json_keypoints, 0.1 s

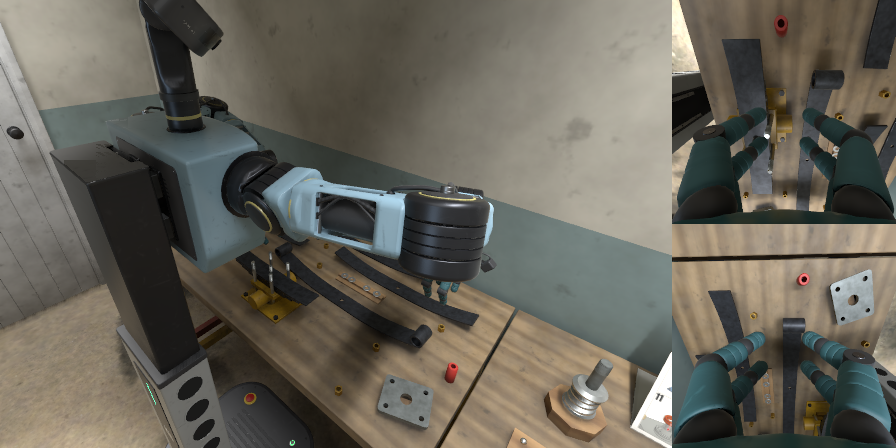R 362 -431 208, 0 0 -100, -100 0 0, 38, tips 19 -27 131, 19 27 131, -19 27 131, -19 -27 131. L 269 73 177, 0 0 -100, 100 -1 0, 37, tips 18 27 131, 19 -26 131, -19 -26 131, -19 26 131. Base. Camera -244 -630 740, 64 56 -52, 66 -75 2
{"right": {"points": [361.4, -430.8, 328.1, 390.7, -431.0, 208.2, 332.9, -430.8, 208.0], "thumb": [18.6, -27.1, 131.3], "index": [18.6, 26.9, 131.3], "middle": [-18.6, 26.9, 131.3], "ring": [-18.6, -26.9, 131.3]}, "left": {"points": [269.0, 73.7, 296.7, 297.4, 72.8, 176.7, 240.5, 73.5, 176.7], "thumb": [18.4, 26.9, 131.3], "index": [18.6, -26.3, 131.1], "middle": [-18.6, -26.3, 130.8], "ring": [-18.6, 26.2, 131.1]}, "base": [0.0, 0.0, 0.000]}

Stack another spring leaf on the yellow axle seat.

{"right": {"points": [361.3, -431.3, 327.9, 390.4, -431.6, 208.0, 332.9, -431.5, 207.8], "thumb": [18.6, -27.3, 131.3], "index": [18.6, 27.1, 131.5], "middle": [-18.6, 27.2, 131.5], "ring": [-18.6, -27.2, 131.5]}, "left": {"points": [313.7, 129.7, 283.4, 342.8, 129.7, 163.5, 285.3, 130.8, 163.4], "thumb": [18.4, 27.2, 131.4], "index": [18.6, -27.1, 131.2], "middle": [-18.6, -27.5, 130.9], "ring": [-18.6, 27.0, 131.2]}, "base": [0.1, -0.1, 0.000]}
